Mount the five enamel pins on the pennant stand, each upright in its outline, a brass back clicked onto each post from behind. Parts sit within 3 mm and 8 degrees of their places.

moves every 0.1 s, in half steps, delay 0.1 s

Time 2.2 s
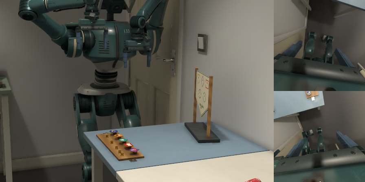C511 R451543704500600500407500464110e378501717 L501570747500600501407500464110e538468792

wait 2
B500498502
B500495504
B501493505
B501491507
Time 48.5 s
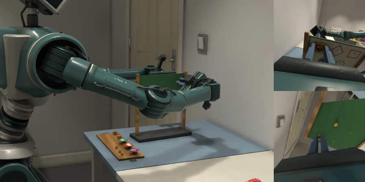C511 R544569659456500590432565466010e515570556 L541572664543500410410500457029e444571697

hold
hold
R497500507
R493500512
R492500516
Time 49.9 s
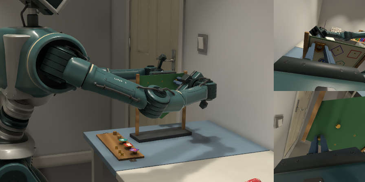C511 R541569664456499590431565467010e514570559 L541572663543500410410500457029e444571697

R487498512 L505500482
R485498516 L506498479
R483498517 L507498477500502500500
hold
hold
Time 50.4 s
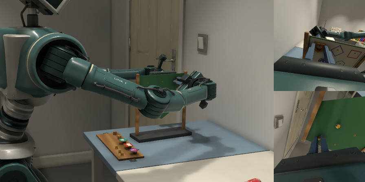C511 R541569664456499590431565467010e514570559 L541572663543500410410500457029e444571697

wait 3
R486498514 L505498482
R490498509 L502498488
R494498504500498500500 L502500494
R497500501500500500511 L501500498500500500512
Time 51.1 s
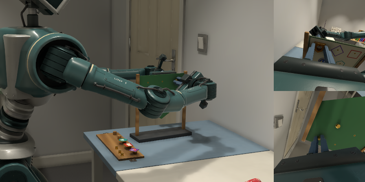C511 R541569664456499590431565467010e514570559 L541572663543500410410500457029e444571696

hold
hold
R500498500
hold
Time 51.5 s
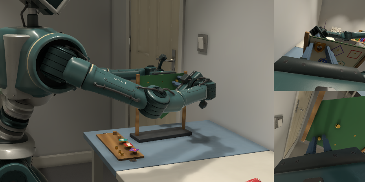C511 R541569664456499590431565467021e514570559 L541572663543500410410500457041e444571696

L500500500
L497500501
R501500498 L487500510500500506500
R502500494 L474502524502498516500
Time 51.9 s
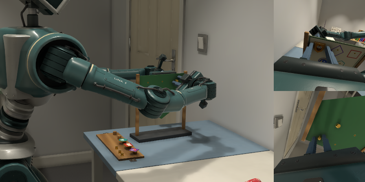C511 R541569664456499590431565467021e514570559 L540572664543501410410498457041e443571697

R508500484 L453506538506494528500
R512500475 L431508546509492538504e421488572
R514500469 L414510546512492547500
R513500471 L404512542515490551500
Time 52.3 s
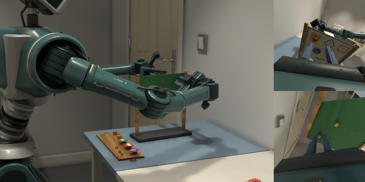C511 R544569659456499590431565467021e514570556 L526574673545519413416477451045e427569712

R510502480 L398516531518488552500
R505502491 L395520517521488551500
L395524494524486548500
L400528470527486547500
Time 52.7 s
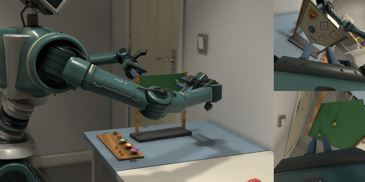C511 R545569656456499590431565467021e515570554 L503578677541550423435457437045e406560723

L415532443527482547500e461452517
R500500500 L433536425528480545500e492458510
L450540412529478541500
L465542403532476540500
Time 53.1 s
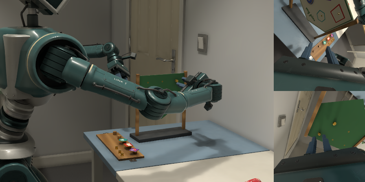C511 R545569656456499590431565467021e515570554 L487586661530576443461455420045e403552725

L478546401532472538500
L491550402531468536500
L499554408531464531500
L506558412530462529500
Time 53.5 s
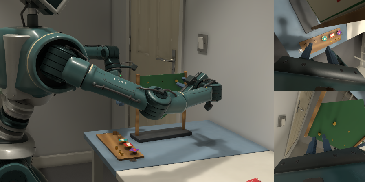C511 R545569656456499590431565467021e515570554 L484598640518594470491471405045e429550716

L514564424528460528500
L520572437527458525500
L522572455522460521500
L519562473518466515500e549518435
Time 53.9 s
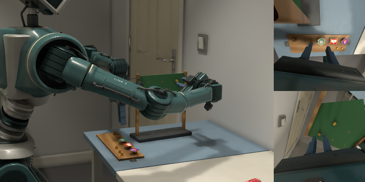C511 R545569656456499590431565467021e515570554 L488613627504600494524493403045e451553697

L513542488511478511500
L506522496505490504500
L503510499502496501500
hold
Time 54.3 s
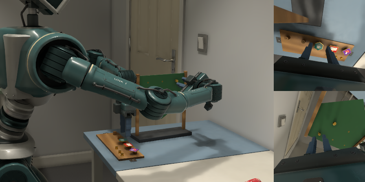C511 R545569656456499590431565467021e515570554 L490619625500600500535500406045e454555691

hold
hold
hold
hold
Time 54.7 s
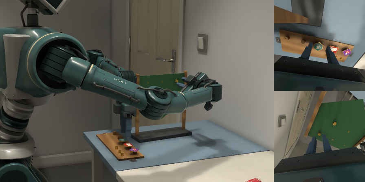C511 R545569656456499590431565467021e515570554 L490619625500600500535500406045e454555691

hold
hold
hold
hold
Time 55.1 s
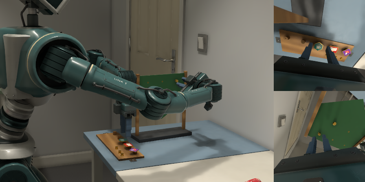C511 R545569656456499590431565467021e515570554 L490619625500600500535500406045e454555691

hold
hold
hold
hold
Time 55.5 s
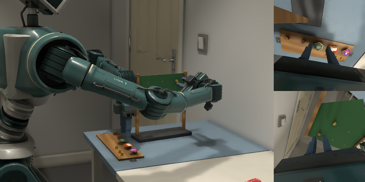C511 R545569656456499590431565467021e515570554 L490619625500600500535500406045e454555691

hold
hold
hold
hold
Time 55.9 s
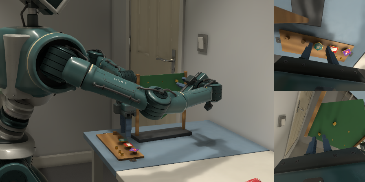C511 R545569656456499590431565467021e515570554 L490619625500600500535500406045e454555691

hold
hold
hold
hold
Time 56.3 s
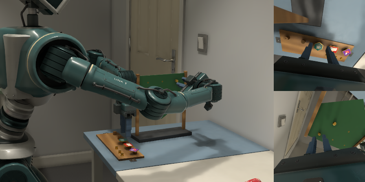C511 R545569656456499590431565467021e515570554 L490619625500600500535500406045e454555691

hold
hold
hold
hold
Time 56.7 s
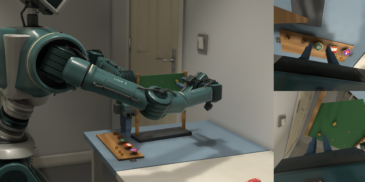C511 R545569656456499590431565467021e515570554 L490619625500600500535500406045e454555691

hold
hold
hold
L499506502
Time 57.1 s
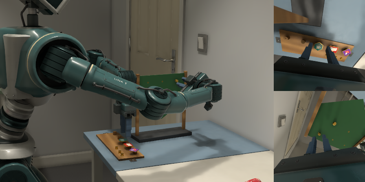C511 R545569656456499590431565467021e515570554 L490619625500600500535500406045e454555691

L499514502
L499522502
L500524500
L500518500
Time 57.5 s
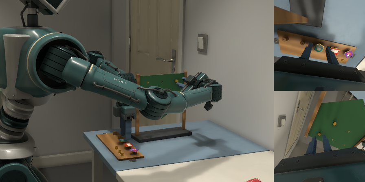C511 R545569656456499590431565467021e515570554 L490623625500600500535500406045e454558691

L500510500
hold
L500502500500500500460
L500500500500500500460
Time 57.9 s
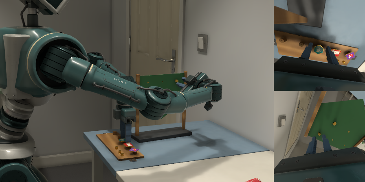C511 R545569656456499590431565467021e515570554 L490624625500600500535500406042e454558690

L500500500500500500460
L500500500500500500467
hold
hold
hold
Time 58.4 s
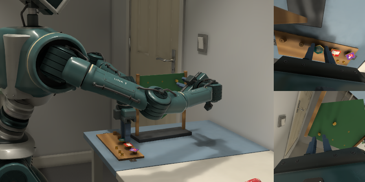C511 R545569656456499590431565467021e515570554 L490624625500600500535500406031e454558690

L500494500
L500488500
L500478500
L500470500500502500500
L497462501497508497500
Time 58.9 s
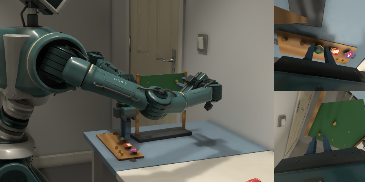C511 R545569656456499590431565467021e515570554 L490621625500600500535500406031e454556691

L492456503492514493500
L486450514485526488500
R499500497 L484448526479536483500e448478568
R495506485494496493500 L483452538475540477500
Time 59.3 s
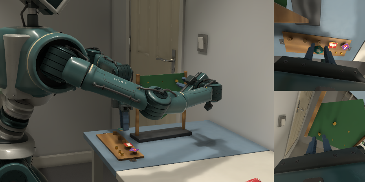C511 R545569656456499590431565467021e515570554 L488611627507599491520490403031e447552701

R487512472488492487500 L484456547472540474500
R471524452481488478500 L486462557470538471500
R453538439474484468500 L491466563471536469500
R437548435467482464500 L494468566469532469500
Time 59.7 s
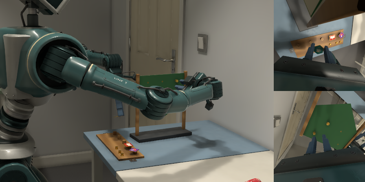C511 R540574648451516586443569455021e516568543 L484601639520592466487468406031e424552718

R426552437466480461500e504468424 L497470568468530466500
R420554441466478461500 L503474570470528462500
R418554445464478460500 L509474570470526461500
R418554447464478460500 L523474569472524457500
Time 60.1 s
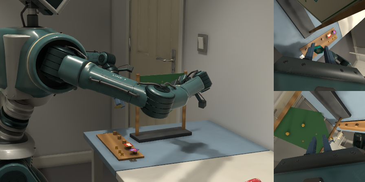C511 R524585635449551570471566431021e516561529 L484595653532573440457454422031e400556725

R419554449464480460500 L533476564472522455500
R420556452466480461500 L548478549473518453500
R422556453466478461500 L559480529474516451500
R424556453464478460500 L568482507478516451500e542556475
